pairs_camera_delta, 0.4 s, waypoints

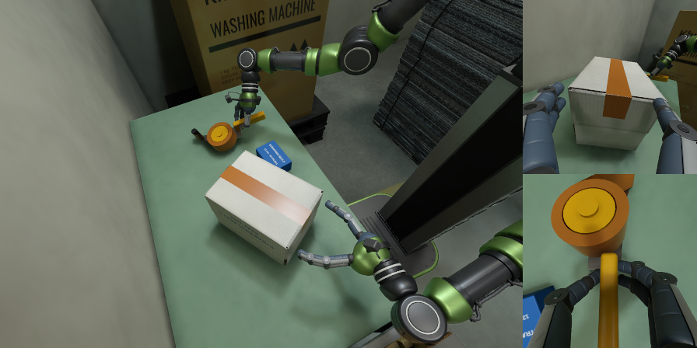R -82 -202 946, -30 56 77, -30 -82 48, 16, tips 0 -16 145, 12 17 145, -12 16 146. L 135 132 558, -81 -34 47, 54 -74 40, 125, tips 0 72 146, 12 -71 147, -12 -71 146. Base. Camera 1553, -5 -55 -84

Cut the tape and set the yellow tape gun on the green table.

R: position x=+13 y=+21 z=+34 rotation rx=-7.2 ry=-8.7 rz=+8.8 grip=-15 thumb thumb_x=+0 thumb_y=+27 thumb_z=-14 index index_x=+0 index_y=-22 index_z=-8 middle middle_x=+0 middle_y=-20 middle_z=-9 | L: position x=+2 y=-8 z=+5 rotation rx=+0.5 ry=-1.3 rz=+1.1 grip=+1 thumb thumb_x=+0 thumb_y=+0 thumb_z=+0 index index_x=+0 index_y=+0 index_z=+1 middle middle_x=+0 middle_y=+0 middle_z=+1 | base forward=+0 left=+0 turn_left=+0.0
